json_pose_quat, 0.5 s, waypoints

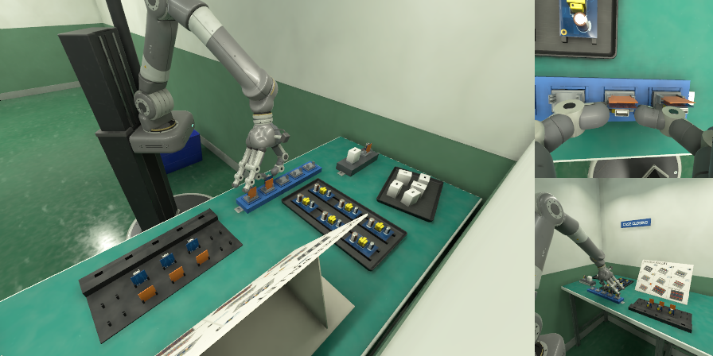R 530 -343 80, 9 -29 -95, -77 -62 12, 24, tips 0 -27 158, 30 109 169, 0 21 160, -30 109 169. Base. Camera 530 -987 564, 0 80 -61, 100 0 0
{"arm": {"position": [0.530, -0.343, 0.080], "rotation": [0.116, 0.895, -0.419, 0.104], "gripper": 0.024, "thumb": [0.000, -0.027, 0.158], "index": [0.030, 0.109, 0.169], "middle": [0.000, 0.021, 0.160], "ring": [-0.030, 0.109, 0.169]}, "base": [0.000, 0.000, 0.000]}

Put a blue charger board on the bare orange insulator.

{"arm": {"position": [0.528, -0.344, 0.074], "rotation": [0.090, 0.894, -0.423, 0.115], "gripper": 0.009, "thumb": [0.000, -0.023, 0.156], "index": [0.030, 0.112, 0.167], "middle": [0.000, 0.014, 0.157], "ring": [-0.030, 0.112, 0.167]}, "base": [0.000, 0.000, -0.001]}
